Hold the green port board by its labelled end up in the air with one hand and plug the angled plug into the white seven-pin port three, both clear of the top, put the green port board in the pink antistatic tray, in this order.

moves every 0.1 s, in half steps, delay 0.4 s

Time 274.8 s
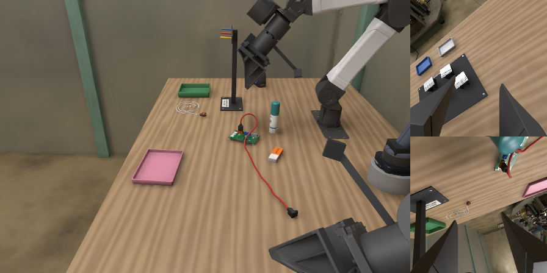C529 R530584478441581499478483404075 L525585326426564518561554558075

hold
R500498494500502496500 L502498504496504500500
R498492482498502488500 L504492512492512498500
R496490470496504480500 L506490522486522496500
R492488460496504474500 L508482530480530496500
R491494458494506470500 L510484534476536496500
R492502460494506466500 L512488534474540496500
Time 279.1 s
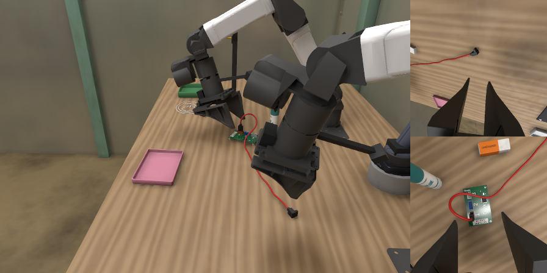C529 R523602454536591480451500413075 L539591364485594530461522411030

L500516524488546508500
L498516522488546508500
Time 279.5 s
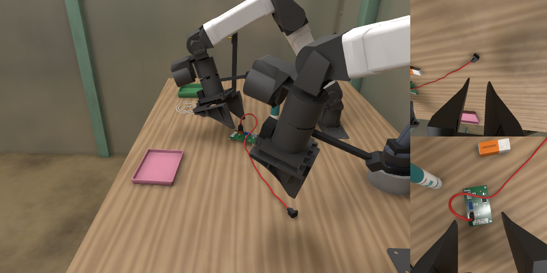C529 R523602454536591480451500413075 L540594368490596526435513425030

L502526520488546508500
L506532514488546506500
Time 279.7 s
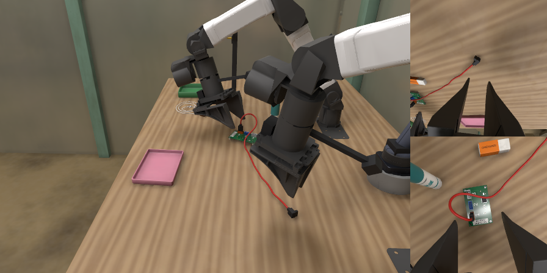C529 R523602454536591480451500413075 L541596369492597524425509434030

L506534510488540504500
L506530506490532502500
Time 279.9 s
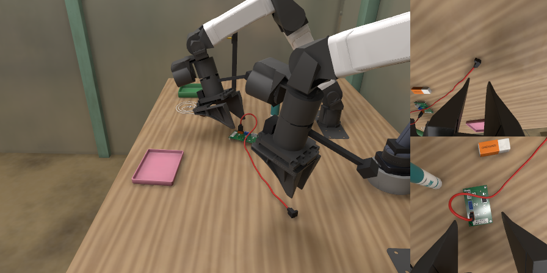C529 R523602454536591480451500413075 L541597370493597522419507442030

L504522502492520502500
L504516500
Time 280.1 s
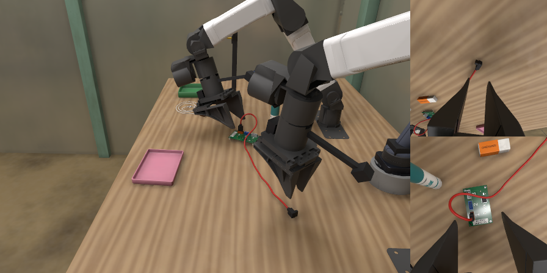C529 R523602454536591480451500413075 L541599372494598519412503453030

hold
hold
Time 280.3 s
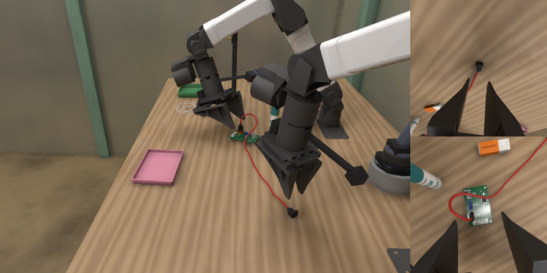C529 R523602454536591480451500413075 L542602373494598517406501465030

R500502494498500496491
R502506492498502492500 L498512500498504498500
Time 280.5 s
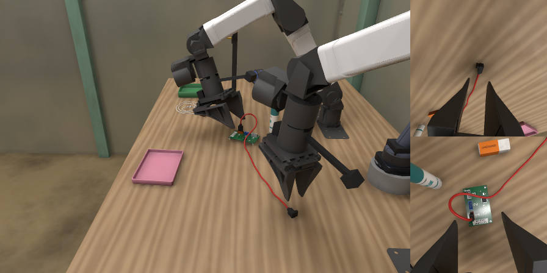C529 R523602454536591480451500413075 L542603373495599516405500468030

R504512490498502488500 L496518500500506496500
R506522490500504484500 L496526500502508496500
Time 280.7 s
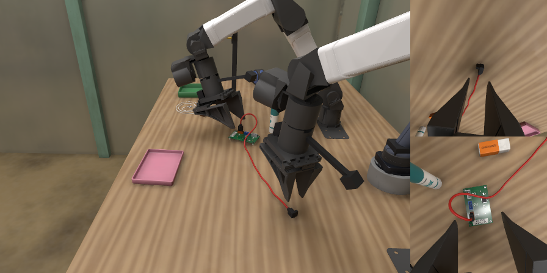C529 R523602454536591480451500413075 L542603373494599516405500469030

R504530490500504482500 L496532500502508496500
R504536490500502484500 L496536498500506498500
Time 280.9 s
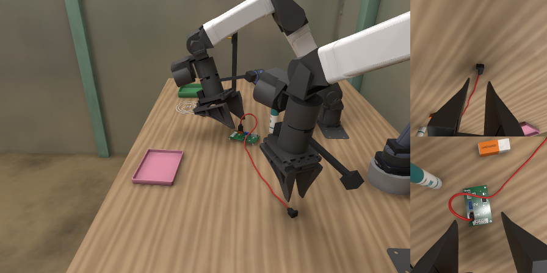C529 R523602454537591480451500413066 L542603373495599516405500469030

R502536492498502484500 L498538498500504498500
R500530492498502488500 L500534496
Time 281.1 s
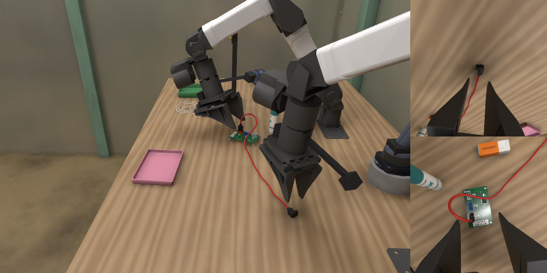C529 R524603454541589479450503413066 L542605374496599517404501471030

R498524492 L500526496
R498516494500500494500
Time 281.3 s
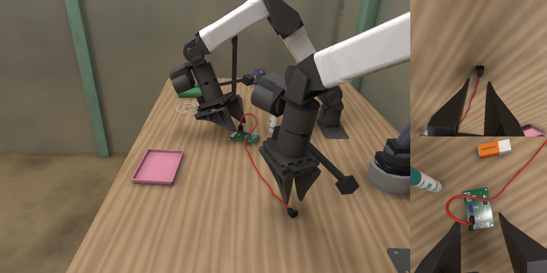C529 R524606453545587479450505414066 L541607374497598517404502473030

hold
hold
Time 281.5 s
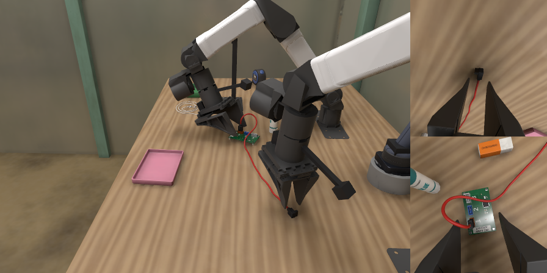C529 R525608453547585479450507414066 L541609374497598517404502474030

hold
R504510496 L500508504500500500500
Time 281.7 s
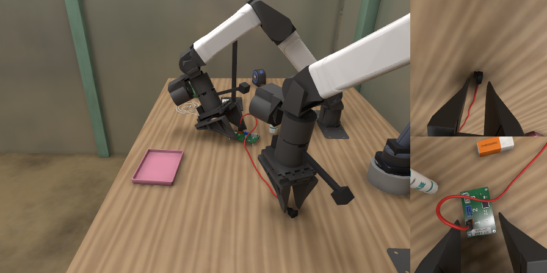C529 R525610453549584479450508414066 L541611373497598517404502474030

R506514496 L500508508498500502500
R502516496 L502512504
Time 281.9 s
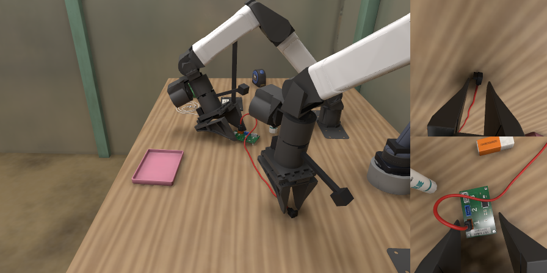C529 R524610453550584479450508414066 L541611374497598517404502474030

R496514496500500498500 L504514500496500500500
L504512498498500498500
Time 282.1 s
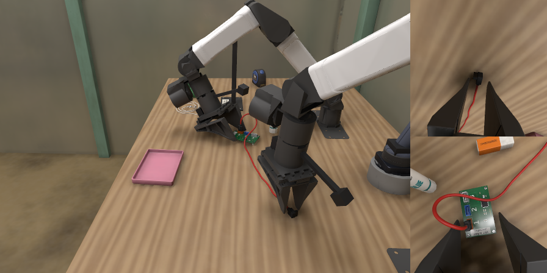C529 R524610453549584479450508414066 L541611374497598517404501474030

R496510496500500500500
hold
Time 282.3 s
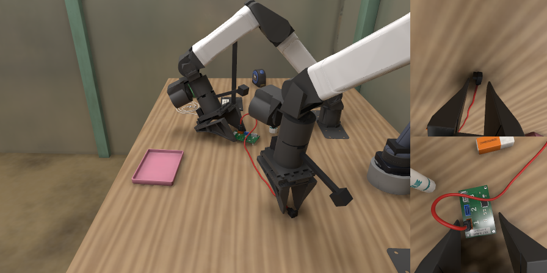C529 R524611453549584479450508414066 L541611374496598517404501473030

L504508500498500500470
hold
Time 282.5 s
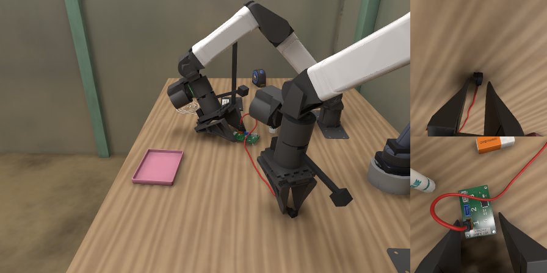C529 R524611453550584479450508414066 L541612374496599516404501474030

hold
hold
hold
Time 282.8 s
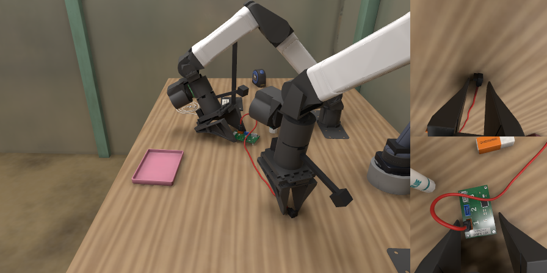C529 R524611453550584479450508414066 L541612374496599516404501474030

hold
R496510496500500500460
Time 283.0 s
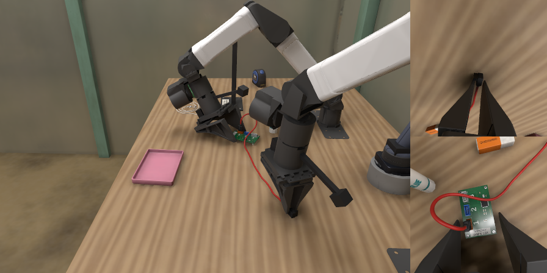C529 R524611453550584479450508414066 L541612374496599516404501474007

R496510496500500500460
R496510498502500500460
R496510498502500502490
R496510498502500500490
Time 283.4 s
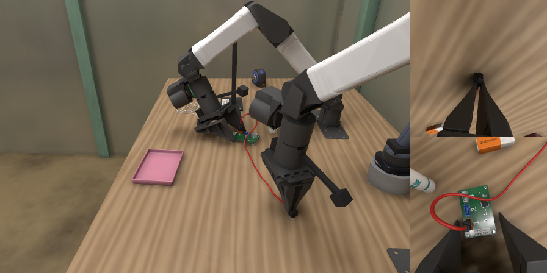C529 R524611453550584479450508414066 L541612374496599516404501474007

R496510498500500500490
hold
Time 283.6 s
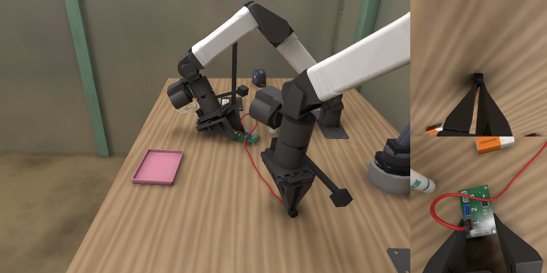C529 R524611453550584478450508414049 L541612374496599516404501474007

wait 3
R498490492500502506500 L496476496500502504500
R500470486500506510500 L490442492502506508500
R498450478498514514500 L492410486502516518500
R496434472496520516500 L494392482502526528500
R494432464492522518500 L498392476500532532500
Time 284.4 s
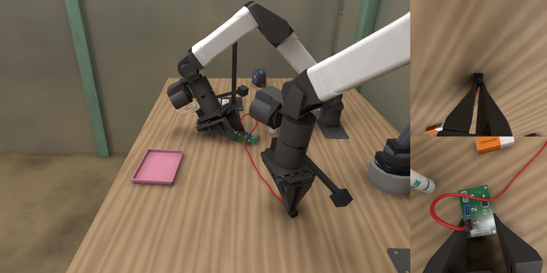C529 R524611453550584478449508414049 L541612374496599516404500474007

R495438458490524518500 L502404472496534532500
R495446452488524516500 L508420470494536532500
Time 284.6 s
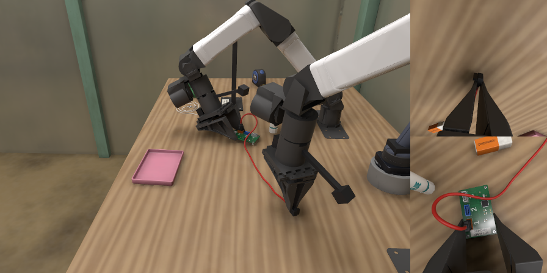C529 R524609452547585477446507416049 L541606372494599516403498477008

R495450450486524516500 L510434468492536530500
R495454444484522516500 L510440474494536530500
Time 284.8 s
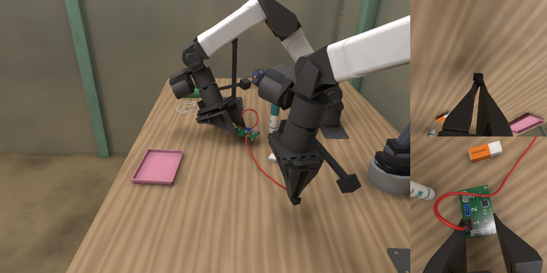C529 R523603450541587473441503419049 L541597370486598517402489486008

R497454438482520516500 L510446478494534532500
R499456430480520516500 L512450482494534532500
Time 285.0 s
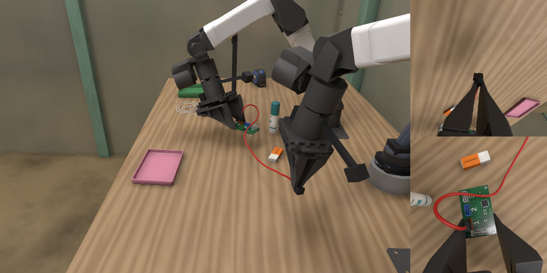C529 R523598445533589467434496425049 L541589367478596518403478499007

R501456426480520516500 L514454486492534532500
R505456420480518514500 L514458490492534530500
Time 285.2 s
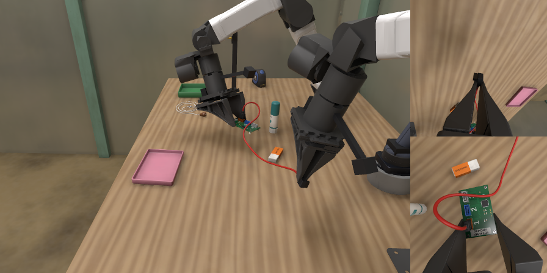C529 R522595441526588461430490430049 L542583366471594520405469509007

R505456416478514512500 L514462494492534530500
R507460410478510510500 L514462500494534532500
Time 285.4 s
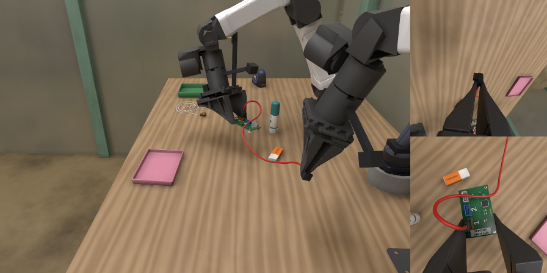C529 R522592435520587455426483435049 L543579365464591522410460518007

R509464408478506506500 L516464508496534534500
R513464406478502504500 L516466512496534534500
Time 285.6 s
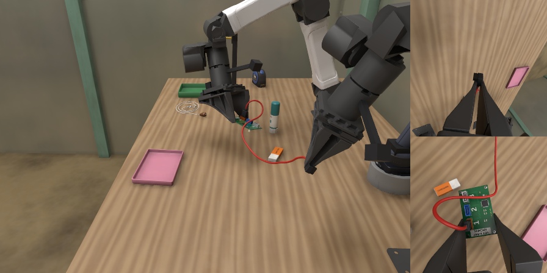C529 R522590430515586452424478438049 L543576365460588524415454525007

R517466406478500502500 L518468514494534532500
R517470406478496498500 L518470516494534532500
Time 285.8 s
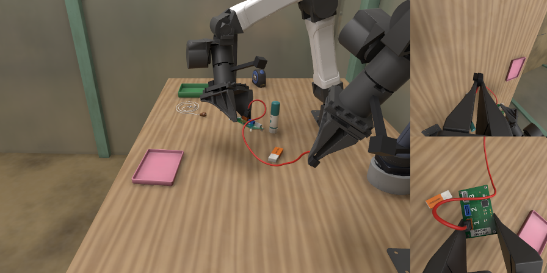C529 R522587423510584446423472442049 L545572365454585527422447534007

R517474406478492496500 L520470522496534532500
R521478408478488492500 L520474524496534534500
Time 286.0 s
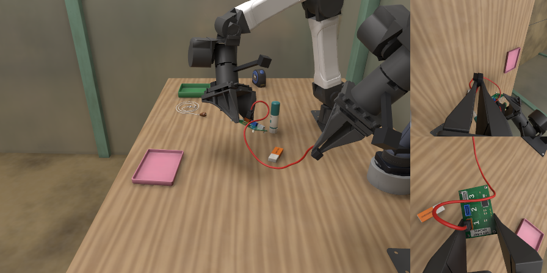C529 R522585416508581442423468445049 L546569366449580532431440542007

R523480408478486490500 L520478530496534534500
R527480412478484488500 L522482532496534532500
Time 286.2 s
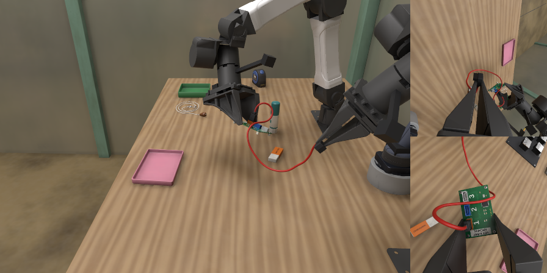C529 R523582408508577437423465446049 L548567367446576536441436549007

R531480414476484488500 L524484536496534532500
R535480418476484488500 L524486538498534532500
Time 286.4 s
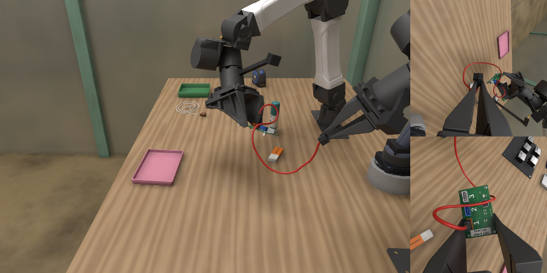C529 R526580399513573432424463446049 L550564370442570542456430557007

R541480419476484486500 L522490540498534534500
R549478427476486486500 L516496540498534534500
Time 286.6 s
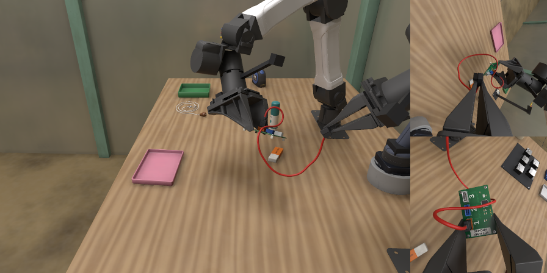C529 R528579392518568429426463445049 L552562373441566547468428561007

R553478435474488486500 L510502538496532532500
R549486447478492488500 L504506528498528526500
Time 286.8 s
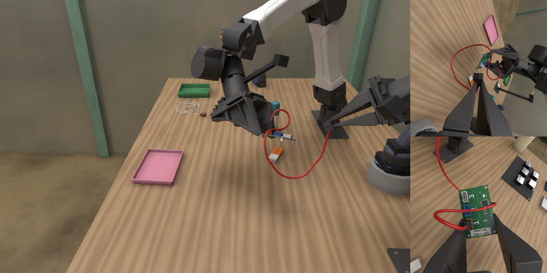C529 R531578387522564427426462444049 L554562375440562551478426564007

R542494463484496488500 L498508518498520518500
R528492480 L498506510500512510500
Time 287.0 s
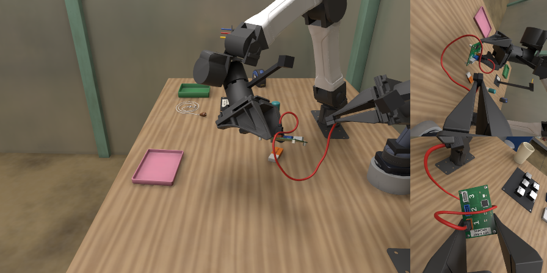C529 R535575380529557423428460444049 L556561379440555558495425566007

R516488490
hold
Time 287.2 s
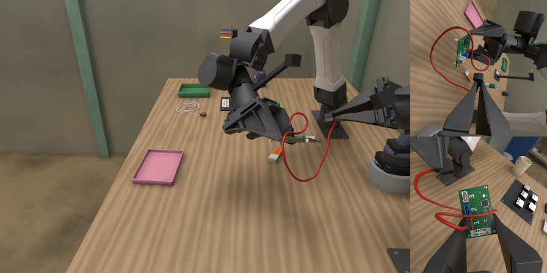C529 R538575376531552421428459445049 L556562381441552561504426567007

L498504500
hold
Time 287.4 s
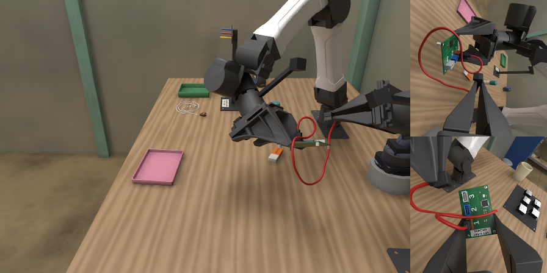C529 R540576374533550420426461445049 L556562382441550564510426567007

L498504498502502500500
L496506496
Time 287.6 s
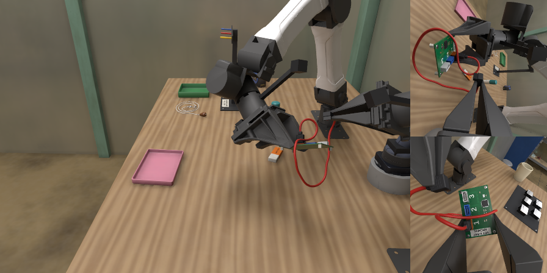C529 R540576374533549419426460446049 L556562382441550564510426567007

L494510492504502498500
L494516490506504498500
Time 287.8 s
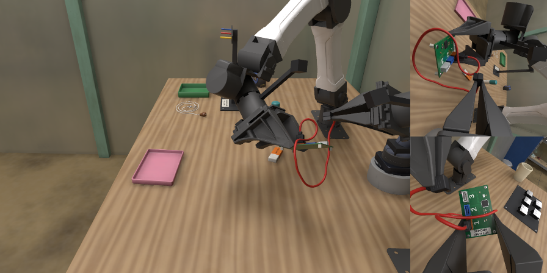C529 R540576374533549419426460446049 L556562382441550564510426567007

L494520488506504498500
L494522488506504498500
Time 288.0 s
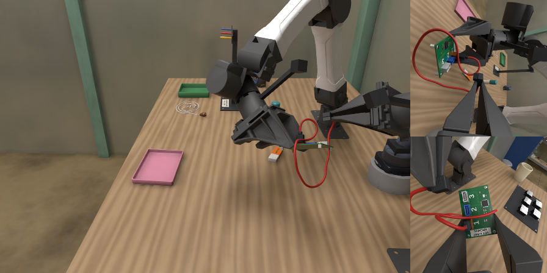C529 R540576374533549419426460446049 L555563382442549564511426566007

L494522488
L496524488504502498500
